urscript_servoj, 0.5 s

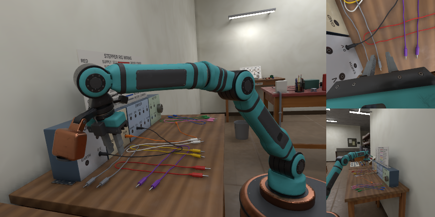R joints -65 36 51 -9 104 -39, 468 791 90, 6 -24 -97, -97 -22 0, 29. Camera 3 1161 310, 58 -79 -18, -81 -57 -9
servoj([-1.1345, 0.6208, 0.8946, -0.1608, 1.8163, -0.6850])
rq_move(188)

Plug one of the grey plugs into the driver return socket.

servoj([-1.1548, 0.8138, 0.6171, -0.2964, 1.9565, -0.8889])
